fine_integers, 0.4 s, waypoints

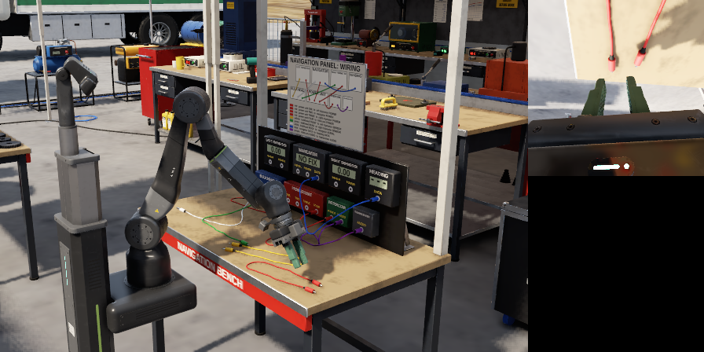R 365 -410 84, 14 -48 -87, 96 27 0, 28. Base. Camera -794 -1802 878, 57 77 -28, 81 -59 0
36517,-41012,8389,16260,21454,-4328,2771,0,0,0

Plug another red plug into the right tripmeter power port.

36882,-44402,1851,17403,20899,-4487,2771,-5,0,-1
